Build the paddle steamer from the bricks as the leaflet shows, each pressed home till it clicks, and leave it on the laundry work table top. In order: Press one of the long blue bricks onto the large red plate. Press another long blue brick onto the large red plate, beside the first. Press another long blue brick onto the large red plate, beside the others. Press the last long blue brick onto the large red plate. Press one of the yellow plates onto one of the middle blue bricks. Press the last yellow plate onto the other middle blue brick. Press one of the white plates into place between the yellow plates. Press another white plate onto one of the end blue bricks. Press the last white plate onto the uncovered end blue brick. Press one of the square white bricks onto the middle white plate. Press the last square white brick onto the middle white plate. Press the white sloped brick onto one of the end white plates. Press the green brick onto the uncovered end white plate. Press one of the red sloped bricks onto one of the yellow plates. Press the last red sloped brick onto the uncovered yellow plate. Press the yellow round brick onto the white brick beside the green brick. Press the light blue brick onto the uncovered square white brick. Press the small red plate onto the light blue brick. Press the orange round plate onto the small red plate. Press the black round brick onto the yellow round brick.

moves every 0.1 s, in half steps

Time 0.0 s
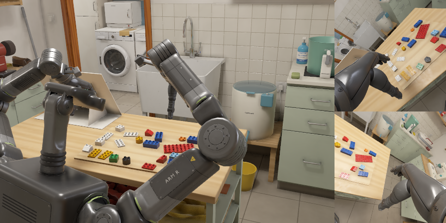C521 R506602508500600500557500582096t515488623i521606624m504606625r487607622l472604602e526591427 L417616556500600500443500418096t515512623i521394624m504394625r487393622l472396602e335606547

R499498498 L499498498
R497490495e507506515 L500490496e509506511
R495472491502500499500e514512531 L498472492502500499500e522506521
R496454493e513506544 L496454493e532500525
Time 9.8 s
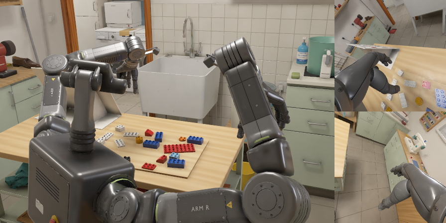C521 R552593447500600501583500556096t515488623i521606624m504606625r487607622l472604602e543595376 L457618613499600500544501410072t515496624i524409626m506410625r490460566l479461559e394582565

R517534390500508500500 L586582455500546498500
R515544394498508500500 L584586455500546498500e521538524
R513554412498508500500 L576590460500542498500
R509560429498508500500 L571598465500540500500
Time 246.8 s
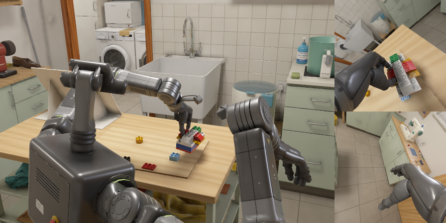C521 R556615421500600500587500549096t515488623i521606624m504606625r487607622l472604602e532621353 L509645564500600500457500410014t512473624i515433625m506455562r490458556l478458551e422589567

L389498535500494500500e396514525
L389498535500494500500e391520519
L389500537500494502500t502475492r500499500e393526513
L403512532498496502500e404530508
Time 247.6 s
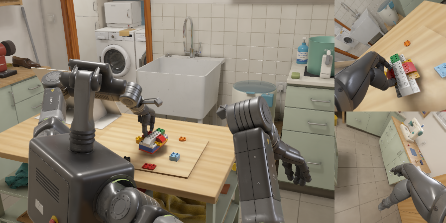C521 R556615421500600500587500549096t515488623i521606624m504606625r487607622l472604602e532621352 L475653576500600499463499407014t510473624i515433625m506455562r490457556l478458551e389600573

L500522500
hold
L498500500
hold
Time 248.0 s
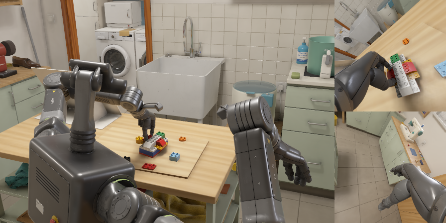C521 R556615421500600500587500549096t515488623i521606624m504606625r487607622l472604602e532621353 L475656576499600499463499407014t510473624i515433625m506455562r490457556l478458551e389601573

hold
L498502500500500498500
L498506500t505475492
L498508498
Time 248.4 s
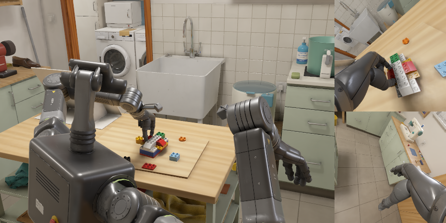C521 R556615421500600500587500549096t515488623i521606624m504606625r487607622l472604602e532621353 L475657576500600499463499407014t511473624i515433625m506455562r490457556l478458551e388601573

L498508498
hold
L500502500
hold
L498502500
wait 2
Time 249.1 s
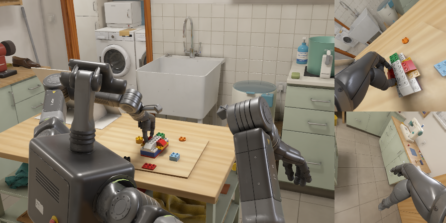C521 R556615420500600500587500549096t515488623i521606624m504606625r487607622l472604602e532621353 L475658576500600499463500407015t511474624i515432626m506455562r490457556l478458551e389602573

Lt502487497i502513497
L498500500t501500500i500501500
L498498500t500501500i500499500
Lt500501500i500499500
L498498500t500502500i500498500
L498494500t500502500i500498500
L500482500t501506500i500495500m500501504r500502504l500502503
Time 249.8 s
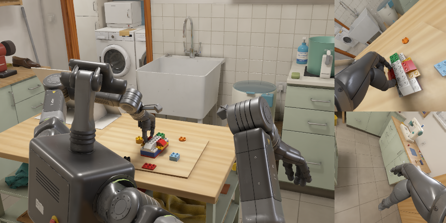C521 R556615421500600500587500549096t515488623i521606624m504606625r487607622l472604602e532621353 L475657576500600499463499407020t511477624i515429626m506455563r490457556l478458551e388602573

L498470502t502502500i500498500m500502507r500501503l500501503
L489464511t503504500i500497500m500502507r500502506l501502506
L479462526m500500506r500501505l500501503
L461474552t502502500m500500505r500500504l500500503
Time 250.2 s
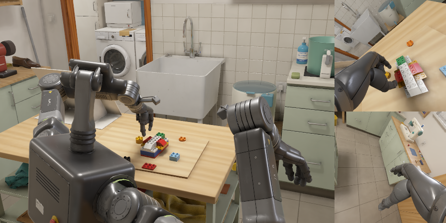C521 R556615420500600500587500549096t515488623i521606624m504606625r487607622l472604602e532621353 L472650580500600499463499407025t514481624i515425626m506457571r490459563l478460556e385601573

L447492574502498500500t501500500m500500502r500500502l500500502e439530492
L451514569m500500502r500500502e445530491
L463530550
L480540524r500500502l501500501
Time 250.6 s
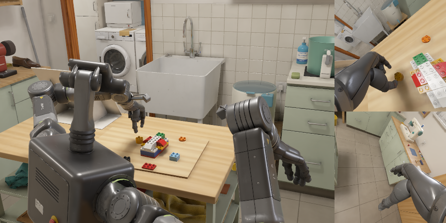C521 R556615421500600500587500549096t515488623i521606624m504606625r487607622l472604602e532621352 L463653592500600500464500407025t515481624i515425626m506457574r490459565l478460558e374608571

L493542507r500501501
L500534500
L500520500
L500508500l500501501
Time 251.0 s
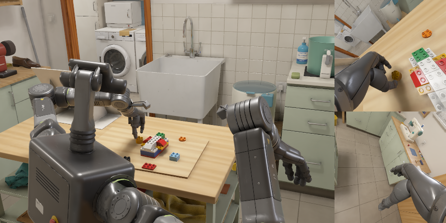C521 R556615421500600500587500549096t515488623i521606624m504606625r487607622l472604602e532621352 L463660593500600500464500407025t515481624i515425626m506457574r490460566l479460559e374611571

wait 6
L500498498
hold
hold
L500498500
hold
L500500500
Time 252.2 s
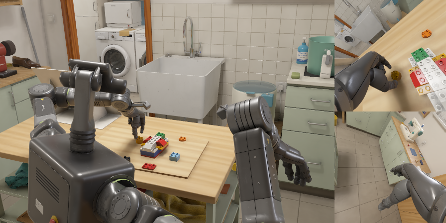C521 R556615421500600500587500549096t515488623i521606624m504606625r487607622l472604602e532621352 L463660593500600500464500407025t515481624i515425626m506457574r490460566l479461560e374611571

L498510500
L498520498500498500500
L498522498
L500518500t500497500i500504500
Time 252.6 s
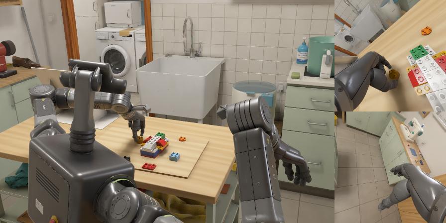C521 R556615421500600500587500549096t515488623i521606624m504606625r487607622l472604602e532621352 L463664593500600500465500407025t515481624i515425626m506457574r490460566l479461560e374612572

L498510500t500495500i500507500
Lt500495500
Lt500495500i500507500
Lt500496500i500507500
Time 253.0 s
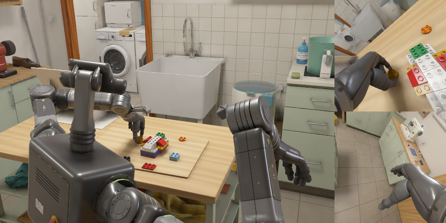C521 R556615421500600500587500549096t515488623i521606624m504606625r487607622l472604602e532621352 L463665593500600500465500407016t515476625i515432626m506457574r490460566l479461560e374612572

Lt500499499i500503499
Lt501491498i502510497m500500499r500499499l500499499
Lt502482495i503517494m500500497r500500497l501500497
Lt502477493i503521493l501500497
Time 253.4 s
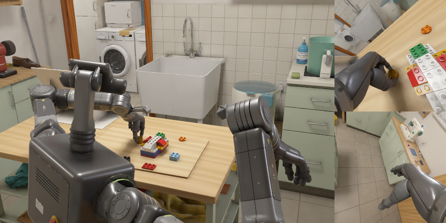C521 R556615421500600500587500549096t515488623i521606624m504606625r487607622l472604602e532621352 L463665593500600500465500407015t515475624i515434625m506457572r490460564l479461558e374612572

Lm500500497r500500497l501500497
Lt502478494m500500497r500500497l501500497
Lm500500497r500500497
Lm500500497r500500497l500500498
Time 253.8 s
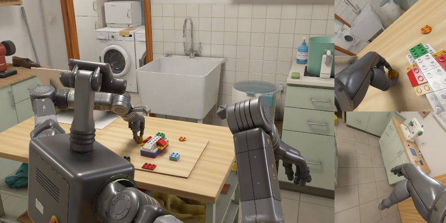C521 R556615421500600500587500549096t515488623i521606624m504606625r487607622l472604602e532621352 L463665593500600500465500407014t515475624i515434625m507457568r491460560l480461555e374612572

L500496500
L500480500m500500497r500499497l500499498
L500458500
L500434500m500500497r499499498
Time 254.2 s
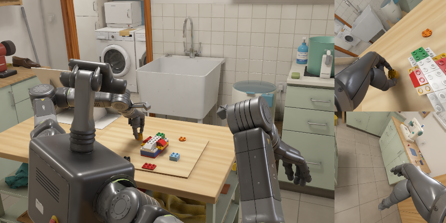C521 R556615421500600500587500549096t515488623i521606624m504606625r487607622l472604602e532621352 L463660593500600500465500407014t515475624i515434625m507457565r491459557l479460552e374611572

L504422496m500499498r499499499l500499499e510468495
L528432475500494502500
L554452454500486502500
L569476445498482502500m500499499r500498499l500499499
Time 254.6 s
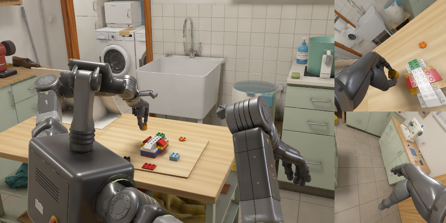C521 R556615421500600500587500549096t515488623i521606624m504606625r487607622l472604602e532621352 L470647586500600500471500404015t515475624i515434625m507456563r490459557l479459552e382602572

L569492445498482500500
L556504454500484500500e580462498
L541510466500490500500
L522510480500494500500
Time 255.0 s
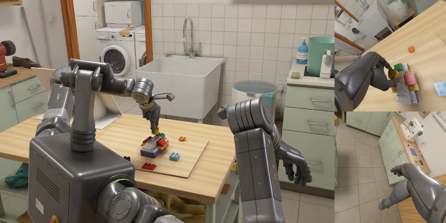C521 R556615421500600500587500549096t515488623i521606624m504606625r487607622l472604602e532621352 L482648577499600500480499402015t515475624i515434625m507455563r490457556l478458551e399594572

L507512491
L500508500
hold
L498498500
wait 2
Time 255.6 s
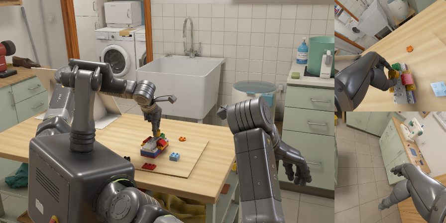C521 R556615421500600500587500549096t515488623i521606624m504606625r487607622l472604602e532621352 L482650577499600500481500402015t515475624i515434625m507455563r490457556l478458551e401595572

L496502500
L496506498500498498500
L496508498
L496506500
